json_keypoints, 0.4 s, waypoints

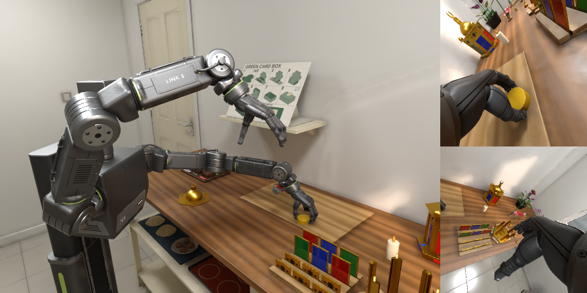R 568 -108 1299, 0 0 -100, 100 0 0, 81, tips 13 -10 103, 18 89 104, 3 90 105, -11 90 102, -24 88 86. L 705 247 884, 0 1 -100, -93 36 0, 41, tips 12 -11 105, 21 -65 106, 5 -65 106, -8 -34 55, -18 -33 50. Base. Camera 619 -786 1491, -21 93 -29, 98 20 -5
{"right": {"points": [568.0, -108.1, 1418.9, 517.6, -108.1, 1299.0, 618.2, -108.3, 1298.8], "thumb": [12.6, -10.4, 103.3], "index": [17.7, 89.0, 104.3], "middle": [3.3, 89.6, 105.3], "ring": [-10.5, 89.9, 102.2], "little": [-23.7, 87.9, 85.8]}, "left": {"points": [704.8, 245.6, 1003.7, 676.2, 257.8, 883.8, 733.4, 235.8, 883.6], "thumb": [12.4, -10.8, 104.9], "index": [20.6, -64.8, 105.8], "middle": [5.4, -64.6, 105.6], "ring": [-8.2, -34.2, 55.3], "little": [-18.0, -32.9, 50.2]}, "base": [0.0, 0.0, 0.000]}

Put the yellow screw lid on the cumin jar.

{"right": {"points": [568.1, -107.9, 1418.8, 517.7, -108.1, 1298.9, 618.3, -108.3, 1298.8]}, "left": {"points": [689.4, 262.6, 1021.3, 666.9, 271.1, 901.4, 711.3, 256.7, 901.2], "thumb": [13.3, -24.1, 103.1], "index": [19.0, -61.2, 104.6], "middle": [5.4, -61.2, 104.4], "ring": [-8.2, -34.2, 52.3], "little": [-17.0, -32.9, 48.0]}}
